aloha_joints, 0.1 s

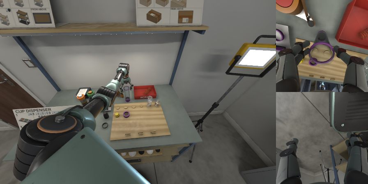R joints -25 3 45 1 -12 -87, 74 -278 542, 14 -4 -99, 5 100 -4, 126, tips 0 -75 146, 12 74 147, -12 74 147. L joints 51 29 42 18 -97 120, 600 519 1004, 0 0 -100, 78 -62 0, 62, tips 0 40 146, 12 -39 147, -12 -39 147. Torso joints 833. Base. Head 35 43. Camera 120 49 1599, 59 42 -69, 57 -82 0
[0.894, 0.511, 0.735, 0.314, -1.690, 2.097, 0.49, 0.000, 0.040, 0.146, 0.012, -0.039, 0.147, -0.012, -0.039, 0.147, -0.442, 0.054, 0.791, 0.017, -0.210, -1.517, 1.00, 0.000, -0.075, 0.146, 0.012, 0.074, 0.147, -0.012, 0.074, 0.147, 0.833, 0.000, 0.000, 0.000, 0.612, 0.755]

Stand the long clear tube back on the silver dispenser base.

[0.890, 0.506, 0.709, 0.311, -1.657, 2.093, 0.50, 0.000, 0.040, 0.146, 0.012, -0.040, 0.147, -0.012, -0.040, 0.147, -0.442, 0.054, 0.791, 0.017, -0.209, -1.517, 1.00, 0.000, -0.075, 0.146, 0.012, 0.074, 0.147, -0.012, 0.074, 0.147, 0.833, 0.000, 0.000, 0.000, 0.610, 0.755]
